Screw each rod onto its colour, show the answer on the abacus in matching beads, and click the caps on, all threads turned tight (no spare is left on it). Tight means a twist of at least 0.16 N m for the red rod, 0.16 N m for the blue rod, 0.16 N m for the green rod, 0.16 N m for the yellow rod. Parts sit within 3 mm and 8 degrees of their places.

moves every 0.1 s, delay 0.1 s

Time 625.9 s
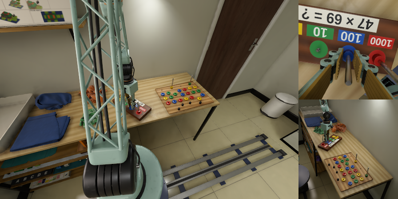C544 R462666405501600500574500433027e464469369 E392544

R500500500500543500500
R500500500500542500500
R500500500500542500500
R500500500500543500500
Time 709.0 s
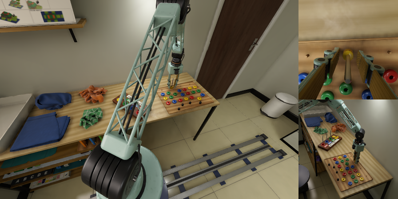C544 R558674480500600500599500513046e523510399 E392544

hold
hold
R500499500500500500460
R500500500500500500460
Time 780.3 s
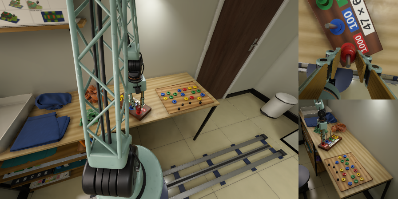C544 R477654392500600500595500531039e475459351 E392544

hold
hold
hold
R500494500
R500486500500500500504
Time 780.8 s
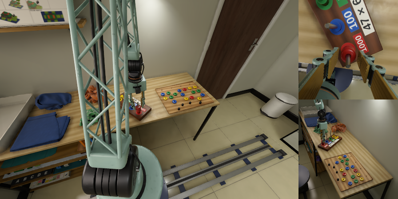C544 R477654392500600500595500531050e475459351 E392544

R500473499
R500463500
R502456501
R507456503
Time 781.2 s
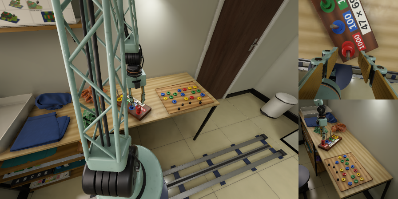C544 R477641392500600501595500531054e474453340 E392544

R521466510
R536479516
R548495523
R554505524
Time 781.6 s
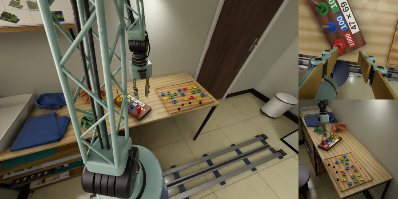C544 R488629397499600501595501531054e477448327 E392544

R556514526
R556519525
R555522524
R555525524
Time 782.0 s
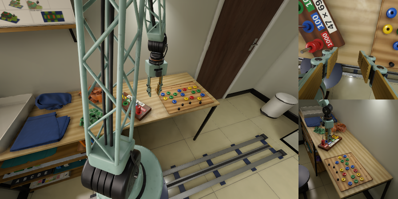C544 R511634407498600499595502531054e490454339 E392544

R553527524
R552529523
R551530522
R551532522
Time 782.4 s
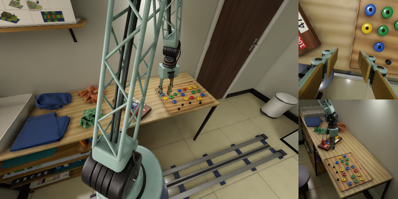C544 R532645417498600499595503531054e504463353 E392544

R547534521
R542534519
R533531515
R525527511
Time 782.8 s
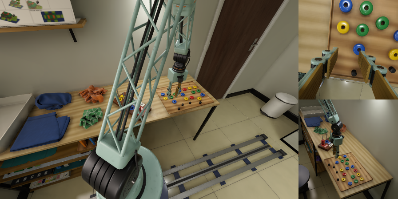C544 R551658425498600499595502531054e519476366 E392544

R516520507
R508513503
R503507501
R501503500
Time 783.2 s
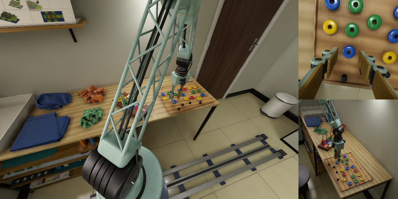C544 R556666428499600500595501531054e525483371 E392544

hold
hold
R500506500
R500512500
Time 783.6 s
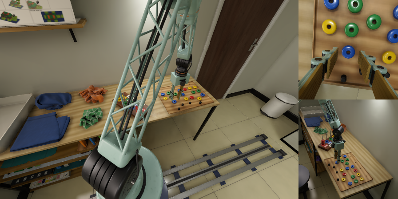C544 R557666428500600500595500531054e525483371 E392544

R500517500
R500518499
R500515500
R500510500
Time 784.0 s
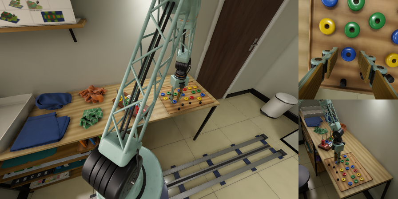C544 R557673428500600500595500531054e527486375 E392544

hold
hold
R501500500
R501500500500500500460
R500500500500500500460
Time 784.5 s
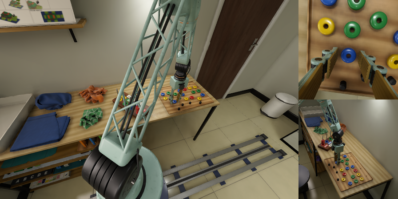C544 R557675428500600500595500531054e528488376 E392544

R500500500500500500460
R500500500500500500460
R500500500500500500460
hold
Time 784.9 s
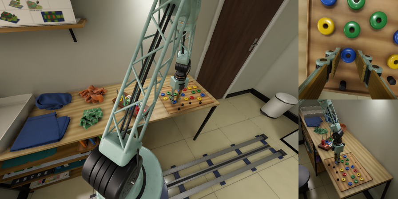C544 R557675428500600500595500531040e528488376 E392544

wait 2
R500494500
R499487500
R494476499
R486470497
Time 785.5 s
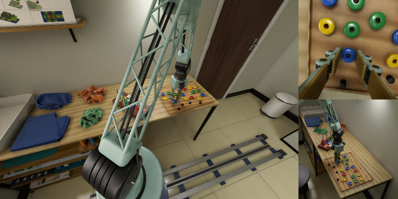C544 R557672428500600500595500531039e527486375 E392544

R471465493
R457466489
R448469487
R445472486
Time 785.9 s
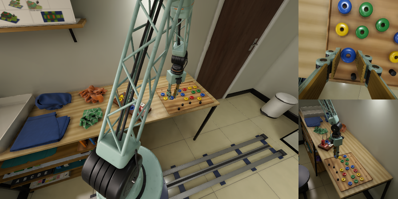C544 R545659425501600501595499531039e516475366 E392544

R444475486
R443476486
R442478486
R442479486
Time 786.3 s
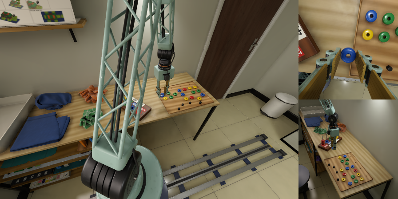C544 R522647419502600501595498531039e499464357 E392544

R442481486
R441482485
R440484485
R440485485
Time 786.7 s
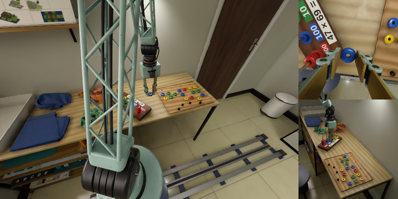C544 R498639413502600501595497530039e484457347 E392544

R443487486
R445490486
R453495489
R463499491
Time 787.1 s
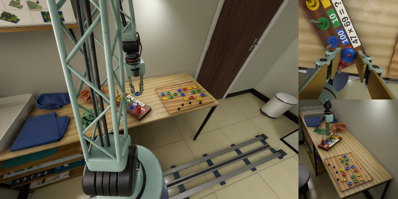C544 R474633407503600501595497531039e471452338 E392544

R476503495
R486504497
R494504500
hold
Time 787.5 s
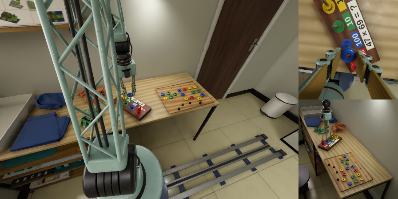C544 R462634404501600500595499531039e466452337 E392544

hold
hold
R500504500
R500509500
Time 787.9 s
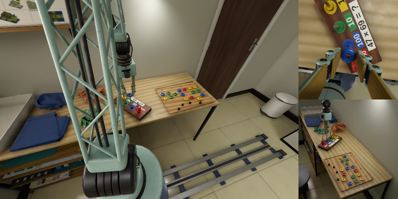C544 R462634404500600500595500531039e466452338 E392544

R500514500
R500518500
R500526500
R500534499
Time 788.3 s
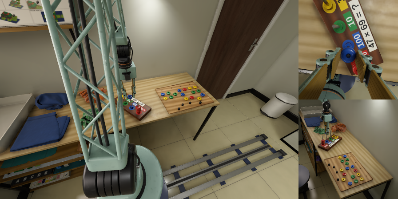C544 R462639404500600500595500531039e466454343 E392544

R500537500
R500535500
R500530499
R500524499
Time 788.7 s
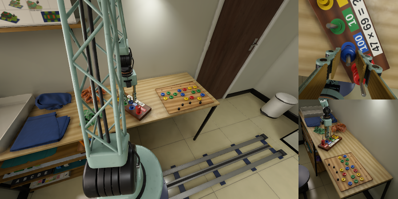C544 R462654404500600499595500531039e465462357 E392544

R500515500
R500509500500501500510
R500504500
R500501500500500500500
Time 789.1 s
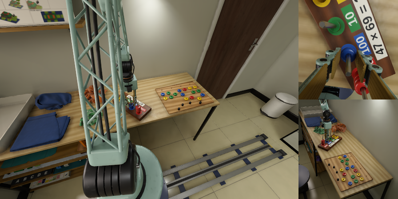C544 R462662404500600500595500530039e465466364 E392544

hold
hold
hold
R500494500
R500486500500501500504
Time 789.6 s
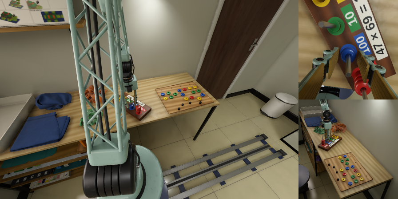C544 R462662404500600500595500530050e465466365 E392544

R500473500500503500500
R500463500500505500500
R500453500500508500500
R501451500500510500500
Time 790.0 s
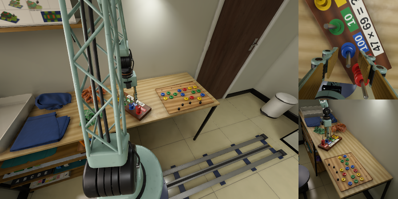C544 R462652404500600500596500526054e465460354 E392544

R502456501499512500500
R506466504499512500500
R517480513499512500500
R530491522499512500500
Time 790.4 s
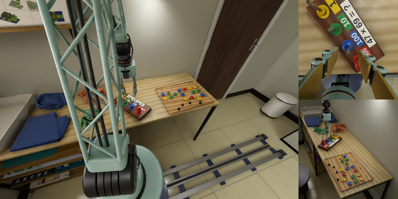C544 R463633405500600501599500511054e467452337 E392544

R541502530499513500500
R547509533500513499500
R550515535500513499500
R550518535500512499500
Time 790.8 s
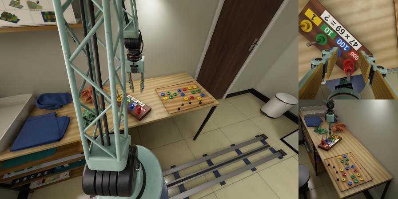C544 R478632416499600500600501492054e475455344 E392544

R550521535501512498500
R549523534501513498500
R548524533502513498500
R548526534502513497500
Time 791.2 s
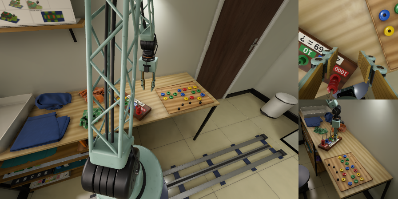C544 R498640430498600498597502474054e486464359 E392544

R546528533502512497500
R545530533501512498500
R543531529501513498500
R539531527502513498500
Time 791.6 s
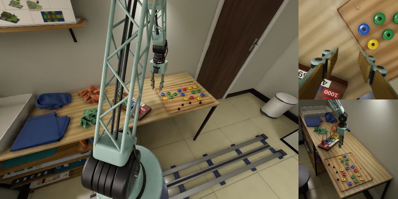C544 R517651444498600498591501458054e498475373 E392544

R531530521502511498500
R524526516502510498500
R514519510502507498500
R507513505502505498500
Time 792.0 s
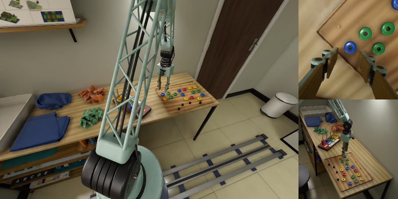C544 R531663453498600498582500443054e508487384 E392544

R503507501
R501503500
hold
hold
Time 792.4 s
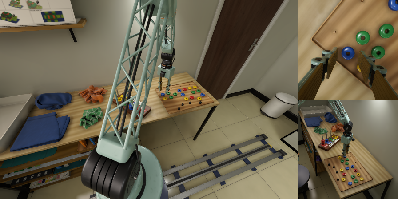C544 R533666454500600500579500439054e509489386 E392544

R500506500
R500511501
R500517501
R500519500
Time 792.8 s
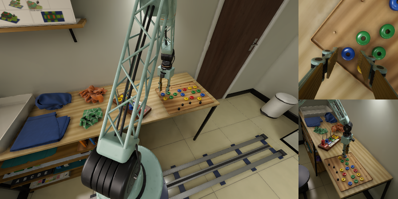C544 R533668455500600500579500439054e509490387 E392544

R501516500
R501509500
R500503499
hold
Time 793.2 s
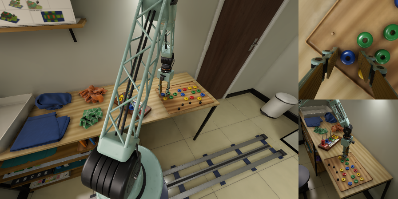C544 R533674455500600500579500439054e511494390 E392544

hold
R500500500500500500460
R500501500500500500460
R500500500500500500460
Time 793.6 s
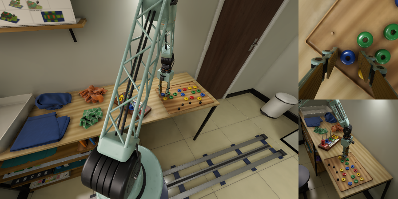C544 R533675455500600500579500439054e511494390 E392544

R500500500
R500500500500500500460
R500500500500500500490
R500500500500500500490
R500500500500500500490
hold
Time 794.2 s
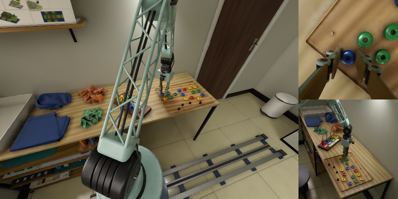C544 R533675455500600500579500439038e511494390 E392544

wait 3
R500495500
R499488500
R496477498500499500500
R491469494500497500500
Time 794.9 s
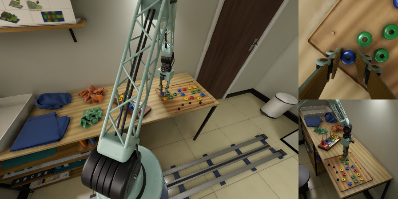C544 R533672454500600500579500439038e510492389 E392544

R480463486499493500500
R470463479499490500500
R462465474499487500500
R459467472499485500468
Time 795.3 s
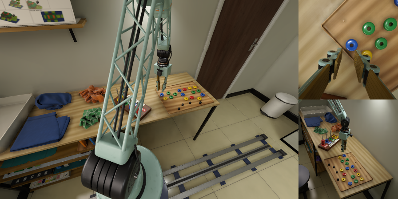C544 R523657448501600501586500449029e503481379 E392544

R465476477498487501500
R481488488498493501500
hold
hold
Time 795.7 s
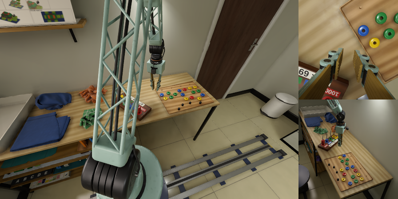C544 R512648440501600501592499462028e493471368 E392544

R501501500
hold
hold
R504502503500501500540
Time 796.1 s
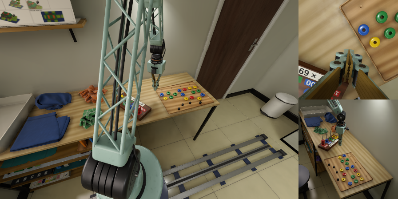C544 R512649440500600500592500462000e494471369 E392544

R509504506500503500540
R517510511500511500540
R523515515500519500540
R528523519500523500540
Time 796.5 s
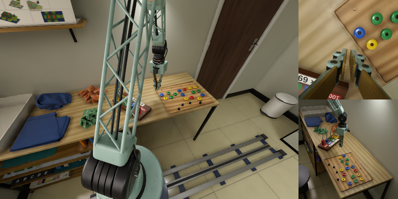C544 R517651444500600500588500452015e497474372 E392544

R529527519500525500528
R523527515501526500500
R516524511501525499500
R509517506501523499500
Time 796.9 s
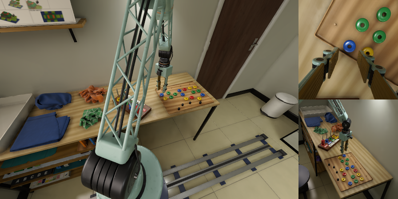C544 R528662451499600499564500423050e505484381 E392544

R504512503501518499500
R501505500501510499500
hold
R499499500501500499500
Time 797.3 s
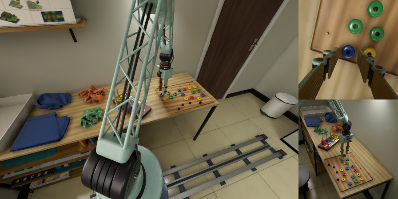C544 R529666452499600499546500411050e507488385 E392544

hold
R500500500
hold
hold
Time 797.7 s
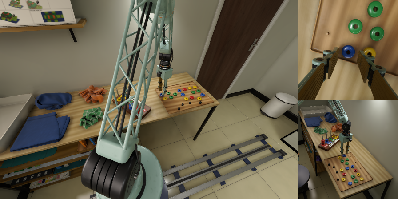C544 R529666452500600500547500412050e507487384 E392544

R500505500
R500511500
R500517500
R500518500500501500500
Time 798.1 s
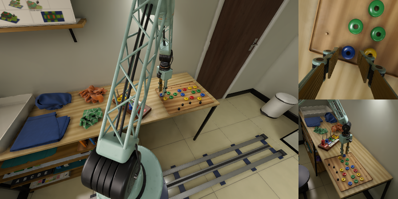C544 R529669452500600500547500412050e507488386 E392544

R500515500
R500510500
hold
R500501500
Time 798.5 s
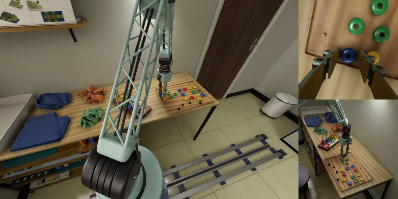C544 R529674452500600500546500411050e508492389 E392544

hold
R500500500500500500460
R500500500500500500460
R500500500500500500460
R500500499500500500460
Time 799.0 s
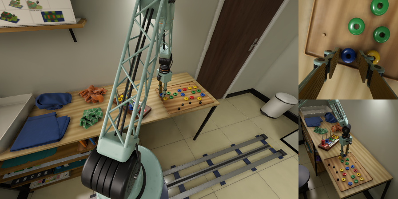C544 R529675452500600500546500411040e508492389 E392544

R500500499500500500490
R500500500500500500490
R500500500500500500490
R500500500
hold
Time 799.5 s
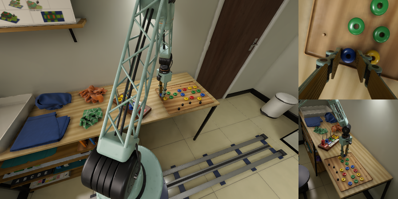C544 R529675452500600500546500411038e508492389 E392544

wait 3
R500494500
R499487500
R494478496
R488473492500502500500
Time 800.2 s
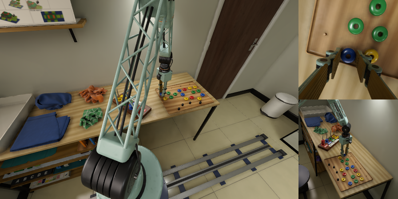C544 R529671452500600500546500411038e508491388 E392544

R476468483500505500500
R465466476499507500500
R458466471499508500500
R456466470498509501500
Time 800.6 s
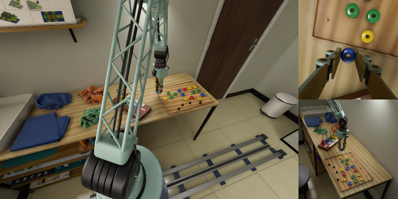C544 R518658444501600502539501408038e500479378 E392544

R455467468498509502500
R454469467498510502500
R453471467498510502500
R452473468498509502500
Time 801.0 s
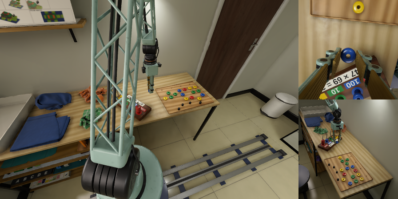C544 R499644430501600502525501403038e487466362 E392544

R451475467498509502500
R451477466498509502500
R452480466498510502500
R454485468498510502500
